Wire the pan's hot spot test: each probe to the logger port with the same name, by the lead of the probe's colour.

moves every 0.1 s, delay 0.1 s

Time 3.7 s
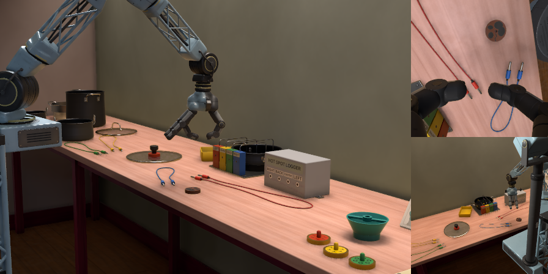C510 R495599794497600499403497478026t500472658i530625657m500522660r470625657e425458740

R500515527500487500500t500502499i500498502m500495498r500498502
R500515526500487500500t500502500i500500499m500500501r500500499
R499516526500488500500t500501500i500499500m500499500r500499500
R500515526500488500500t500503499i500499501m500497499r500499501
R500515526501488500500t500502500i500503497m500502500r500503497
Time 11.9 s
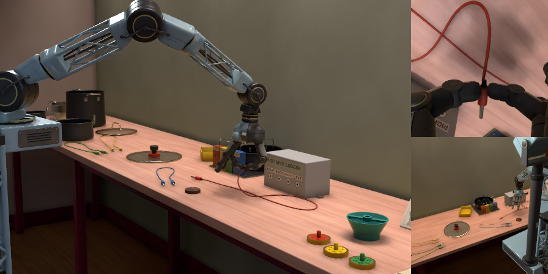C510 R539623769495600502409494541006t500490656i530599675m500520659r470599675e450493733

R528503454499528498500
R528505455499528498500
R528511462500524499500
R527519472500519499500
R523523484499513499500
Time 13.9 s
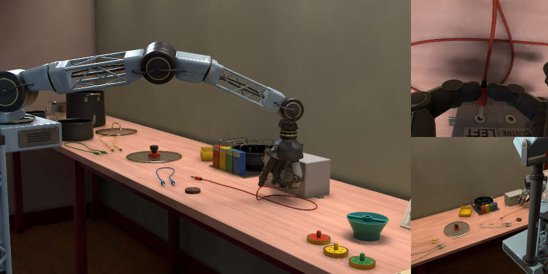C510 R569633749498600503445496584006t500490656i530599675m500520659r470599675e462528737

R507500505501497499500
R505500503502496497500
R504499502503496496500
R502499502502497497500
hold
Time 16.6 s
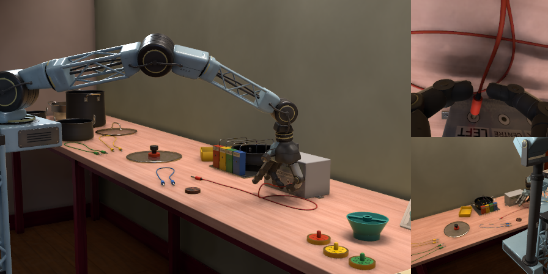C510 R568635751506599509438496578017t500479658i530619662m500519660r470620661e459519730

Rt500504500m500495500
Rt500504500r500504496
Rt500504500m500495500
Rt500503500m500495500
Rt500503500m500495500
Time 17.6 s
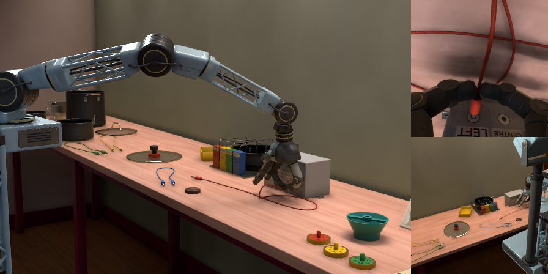C510 R568635751506599509438496578001t500485658i530619662m500509660r470621661e459519730

Rt500512493i500494505r500492506
R502499501i500492506m500482489r500492506
R507499504t500512493i500493505m500481488r500492506
R511499507m500480487r500492505
R513499509t500514492i500499500m500478486r500492505
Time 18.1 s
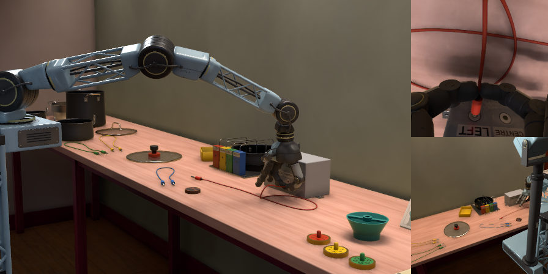C510 R570635751505599509438496578000t500487657i530607671m500509659r470609669e460522732

R515499510t500514491i500501499m500476484r500495503
R514498510r500495503
R513497510t500514491r500496502
R513497509
R512497510
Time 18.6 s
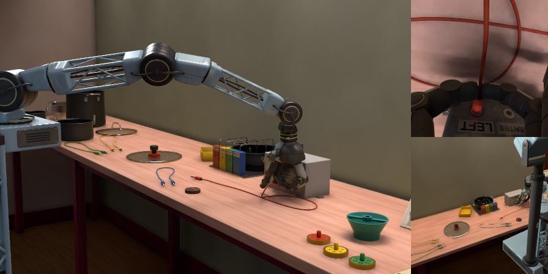C510 R572636752506599509438496579000t500488657i530603673m500511659r470601674e461527734

Rr500497501
R512497510500499500500
Rr500497501
Rr500496501
R510497509t500511493i500504498m500478487r500500499
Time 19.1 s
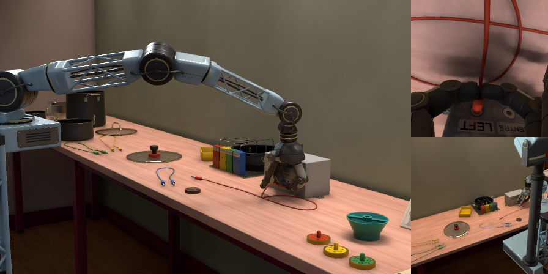C510 R572636753506599509438497578000t500488657i530603673m500511659r470596676e461526733

R507497507t500502497i500508494m500490494r500513493
R504497505t500492501i500515489m500505499r500523487
R501497503t500489502i500512491m500511501r500520488
R496493500t500488502i500513490m500512501r500515489
R490485495t500489502i500509492m500508502r500510492
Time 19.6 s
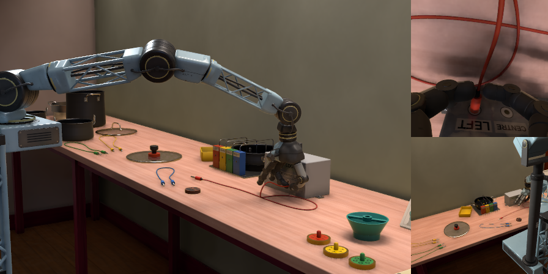C510 R571634753507599510438497578017t500479658i530618662m500519659r470618662e460522733

R484475493500498501500t500494500
R480465497500495501500t500500499i500503497m500500501
R474464509499490501500t500502500m500499500
R467472524499483501500
R462482534499478502500e486466500
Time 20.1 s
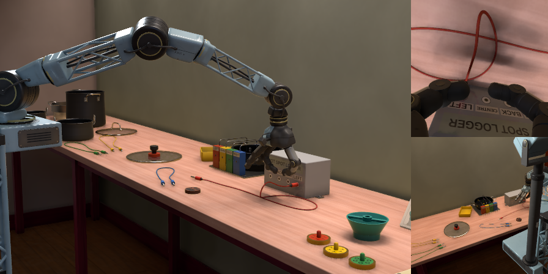C510 R559619756505599509427497568023t500475658i530625657m500521660r470625657e453501729

R460488537499476502500t500501500e488472501
R460493539499476502500
R459496539499476502500
R459498539498475501500
R460499537498475501500
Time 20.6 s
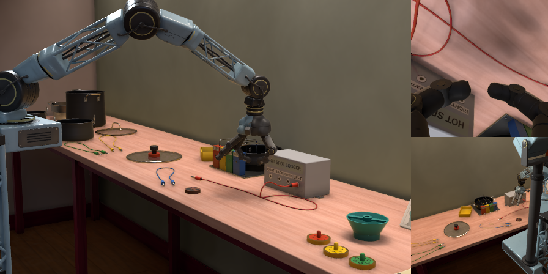C510 R538615775500600507404497529022t500476658i530625657m500521660r470625657e447487732

R460500537499476501500
R460500538499476501500
R459500538498476501500
R460499538498475501500
R460502537499475501500
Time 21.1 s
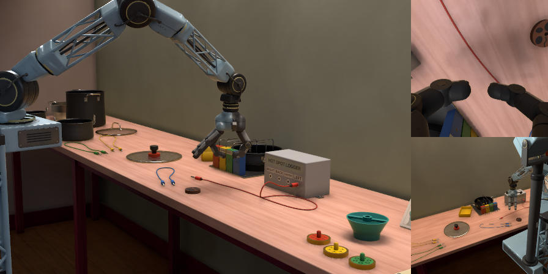C510 R516615795497600503401497484022t500476658i530625657m500521660r470625657e442479738

R460504537499476500500
R460509537499477500500
R461513538499477500500
R464518534498478500500
R466520531499480500500
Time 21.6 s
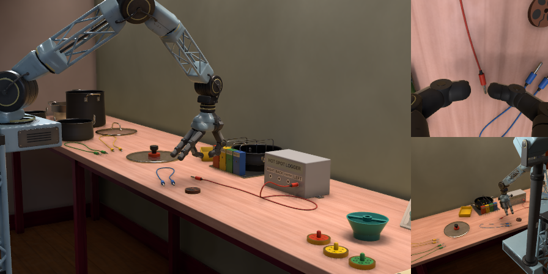C510 R495621814497600499417497444022t500476658i530625657m500521660r470625657e441477748

R472519526499483500500
R479515519500487500500
R487510512500492500500
R495504505
hold
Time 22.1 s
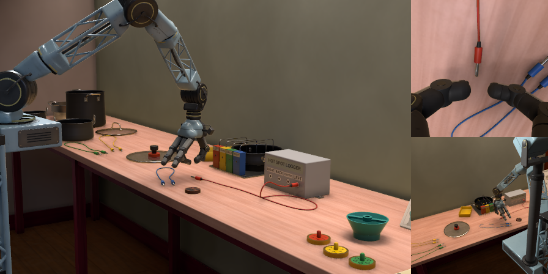C510 R486628823497600497431496428022t500476658i530625657m500521660r470625657e442479754

hold
hold
R504505495
R508512491499501501500
R513520486498501502500
R515525484497501502500
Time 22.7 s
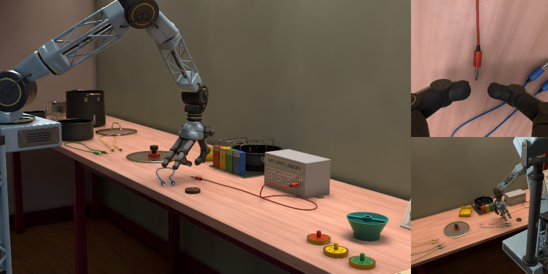C510 R488631821496600497430495429022t500476658i530625657m500521660r470625657e445483753

R513525486498501502500
R508522491499501501500
R504517495
R501512498
hold
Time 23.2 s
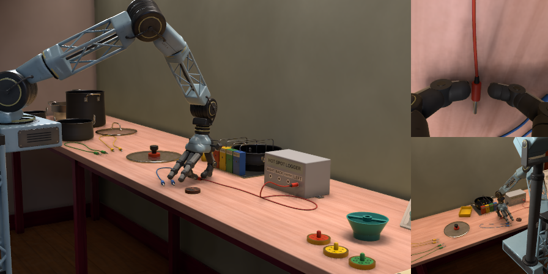C510 R493643815494600494429491430022t500476658i530625657m500521660r470625657e449491753

hold
hold
Rt500502501m500496500
Rt500504501m500495500
Rm500495500
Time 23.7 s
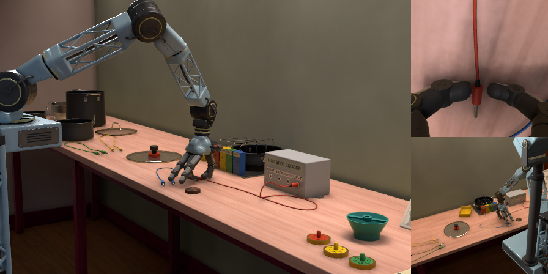C510 R493643815494600495429492430017t500478657i530625657m500518660r470625657e449491754

R499502499t500503501m500495500
Rt500503501m500495500
Rt500503501m500495500
Rt500499500m500499499
Rt500502498i500497503m500494496r500498502
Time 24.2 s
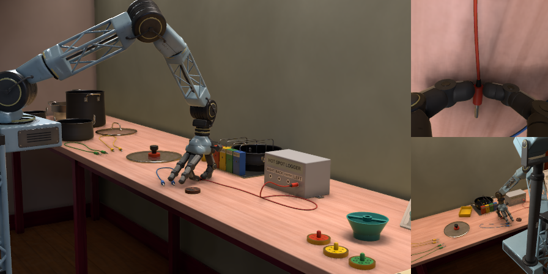C510 R493643815494600494429492430009t500482658i530625657m500514661r470625657e449491753

Rt500505497i500494505m500488493r500494505
Rt500508496i500493506m500486491r500491508
R499498500i500492506m500487493r500492507
R500492501t500509497i500492506m500486493
R500482502500503500500i500492506r500491507
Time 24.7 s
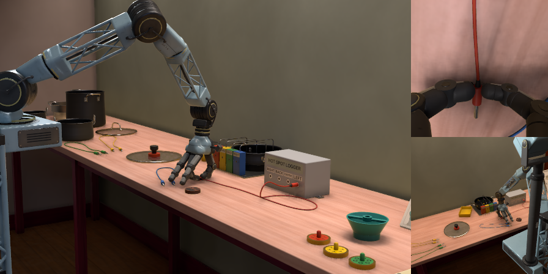C510 R493642815494600494429491430006t500482657i530615665m500512659r470618663e449491753

R499472503500506500500t500509496i500492505r500491507
R498462507500511500500i500492505m500485492
R497455513501517500500i500492505r500497502
R496455518501524499500i500492505
R495463521500529499500i500492504m500485491
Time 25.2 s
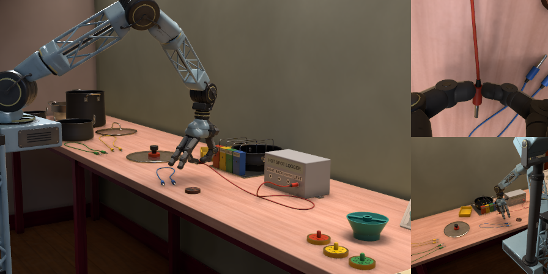C510 R492622820493600497413493451006t500483657i530603672m500512660r470608670e441478754

R495476523500531500500
R496488523500531500500i500495502r500499501
R496496522500531500500
R496498523500531499500
R496499523500530499500
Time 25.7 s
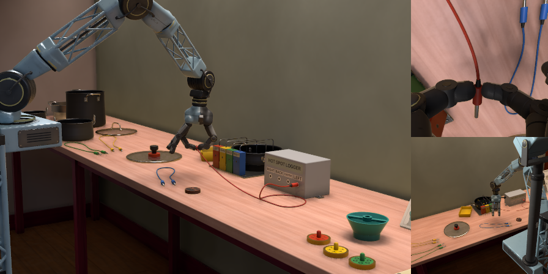C510 R489615833493600500400493506006t500483657i530596676m500512660r470606671e435473765

R495500522500530499500
R495501522500531499500
R495502523500531499500
R496505523500531499500
R496510523500531499500
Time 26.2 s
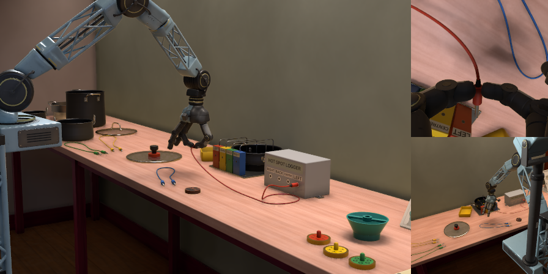C510 R487616845496600503420495560006t500483657i530596676m500512660r470606672e431471778

R499518522500528499500
R504526521500523499500
R507529516499515500500
R509524511500507500500
R506515505
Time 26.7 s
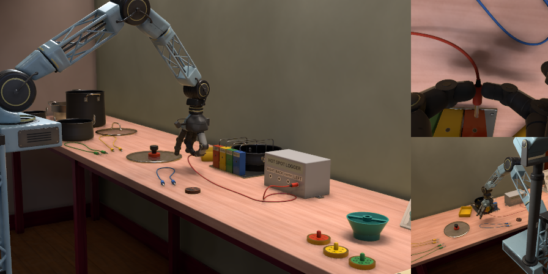C510 R489629855497600503446496584006t500483657i530596676m500512660r470606672e432481791

R503506501
R501501500500500499500
hold
hold
hold
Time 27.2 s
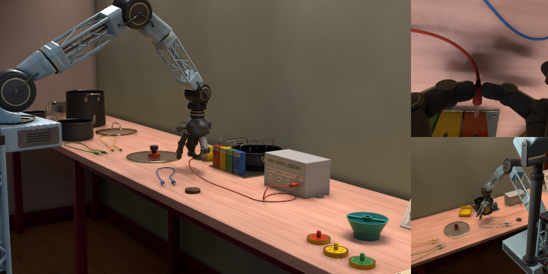C510 R490630855498600503446497584006t500483657i530596676m500512660r470606672e433482792

R505499503
R510499507
R514499509
R515499510500501500500
R514499508
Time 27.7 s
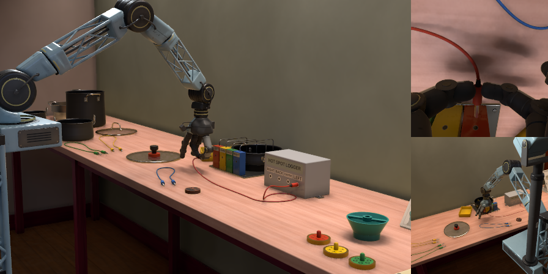C510 R495630858498600503447497585006t500483657i530596676m500512660r470606672e435486793

R511500507
R509499506500499500500
R509499506
R508500504501497499500
R507500504501496498500
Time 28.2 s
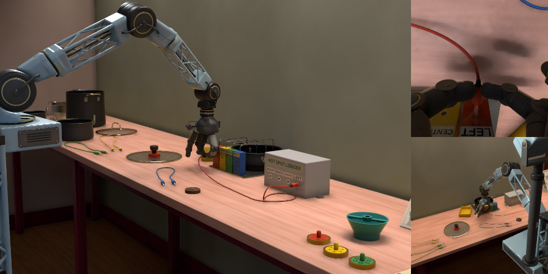C510 R500630861498600503445496583006t500483657i530596676m500512660r470606672e437490794

R505499503502495497500
R503499503503495496500
R502499501502496497500
hold
hold
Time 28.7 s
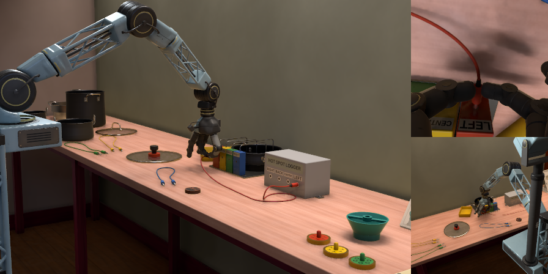C510 R502630862502600506439497579006t500483657i530596676m500512660r470606672e437489793

R500500501
Rt500506497i500499501m500489494
Rt500502499i500499500m500496498r500501500
Rt500499500i500500499m500500501
Ri500501500m500501500
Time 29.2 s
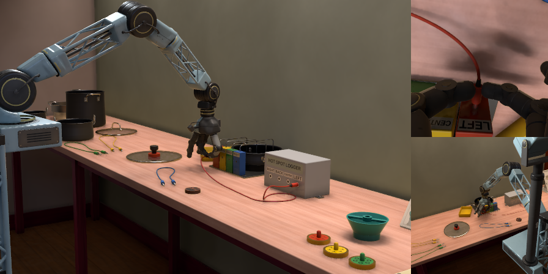C510 R502630862502600506439497579008t500482658i530595676m500513661r470605672e437489793

Ri500501500r500500501
Rt500499500m500501499r500498502
Rt500497500m500503499r500499501
Rt500495500m500504499
hold
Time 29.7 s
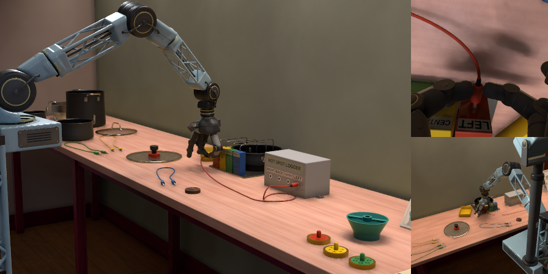C510 R502630863502600506439497579014t500479658i530596676m500516660r470605672e437489793

Rt500498500i500510495m500503500r500507495
R499500499t500501500i500517491m500502500r500512492
R496500497501500499500t500502500i500519489r500509493
R492501494502499498500i500515489r500514489
R492503493502499497500i500510492
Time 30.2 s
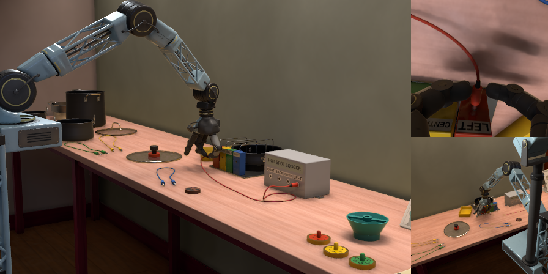C510 R500630861504600507439496579017t500478657i530616664m500519660r470611668e436487792

R495504495502499497500i500508493r500509493
Ri500510492
R499501499r500505496
Ri500503497r500505496
R500500500i500501499r500505496
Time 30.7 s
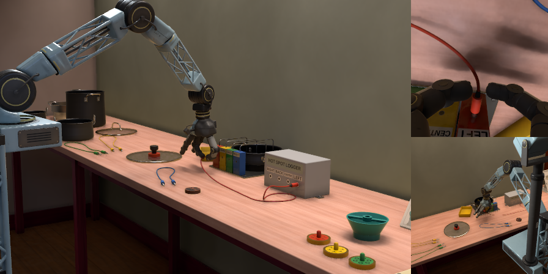C510 R499631860506599509438497578017t500478657i530625657m500519660r470620661e435485791

Rt500501501m500498500r500504496
Rt500505500m500495500r500503497
Rt500505500m500495500
Rt500505500m500495500
Rt500504500m500495500
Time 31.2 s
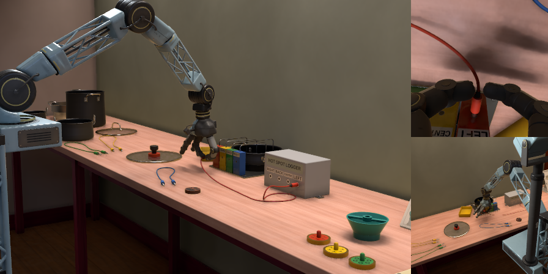C510 R499631860506599509438497578008t500483658i530625657m500514660r470624657e435485791

Rt500503500m500495500
Rt500504500m500495500
Rt500502499m500496498
Rt500507495i500494505m500487492r500494505
Rt500512492i500493506m500480486r500493506
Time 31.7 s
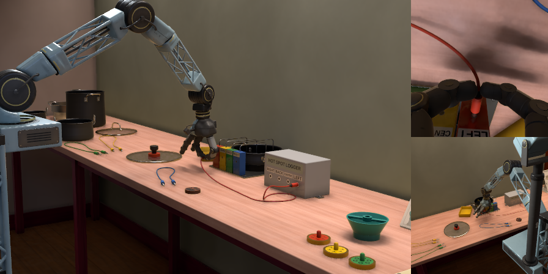C510 R499631860506599509438497578001t500486658i530624658m500510660r470623658e435485791

Rt500514491i500493506m500478485r500492506
R504500503i500492506m500478486r500492506
R509500506i500492506r500492506
R512500508t500514492i500492506m500477485r500492505
R513499508i500492505r500492505
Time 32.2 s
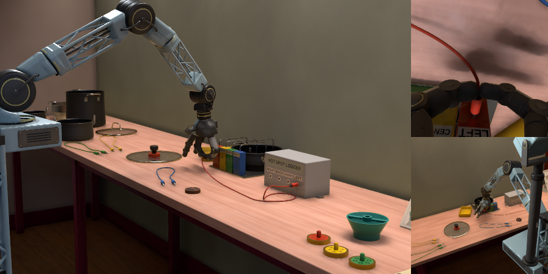C510 R501631862506599509438497578000t500487657i530612667m500509659r470611668e436487792

R513499508i500492505r500492505
R514499509i500492504r500492505
R514499509i500492504r500492505
Ri500493503r500493504
Ri500493503
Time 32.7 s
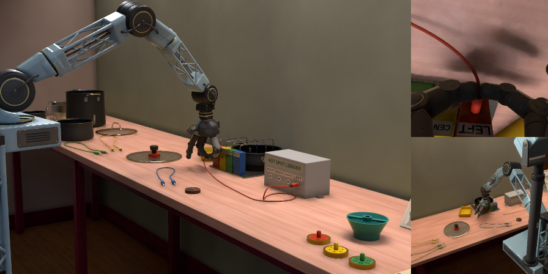C510 R502631862506599509438497579000t500487656i530599674m500509659r470599675e437489793

hold
Rr500499500
R510498506t500508495i500507497m500484490r500507496
R507499504t500498499i500517491m500500497r500520488
R504499502t500490501i500522487m500511500r500522486
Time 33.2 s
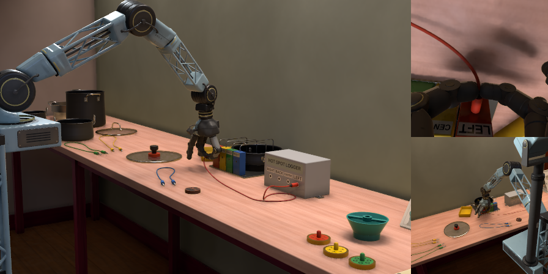C510 R502631862507599510438497579001t500486656i530603673m500510659r470605672e436488793

R500497500t500489502m500512502r500519486
R493490496t500489503i500514489m500512502r500511491
R485482492t500494501m500505501
R479471496500502501500t500498500m500501500
R474466503500505501500t500501500
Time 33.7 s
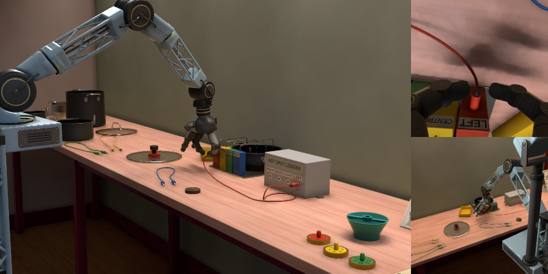C510 R497624860507599510439496579024t500475658i530624658m500522660r470624658e432480790

R466473515499510501500i500501499r500501499
R458484524499514501500
R454493530499516502500
R453496529499516502500
R454497529499516501500
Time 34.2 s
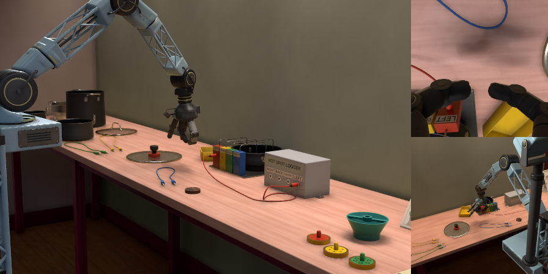C510 R476616872507600507460496592022t500476658i530624657m500522660r470625657e417469800

R453499530499516501500
R454499530500516502500
R454499529500516502500
R455500529500516501500
R453500530500516501500
